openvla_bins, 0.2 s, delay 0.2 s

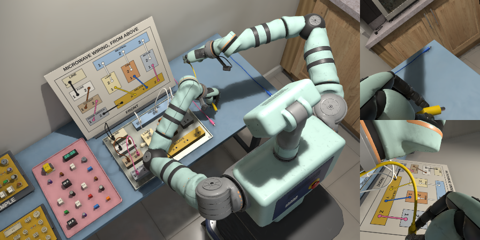R 32 -230 1321, -30 1 95, -94 19 -30, 2, tips 13 28 104, 13 48 106, 6 37 55. L 139 -61 1395, 15 60 78, -74 59 -31, 1, tips 13 -29 104, 15 -48 106, 5 -37 53. Base. Camera 1289, -6 -47 -88

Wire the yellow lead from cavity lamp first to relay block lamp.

125 133 126 105 133 145 2 128 128 128 128 128 128 128 128 128 123 123 119 139 115 129 0 129 128 128 128 128 128 128 127 127 128 128 128
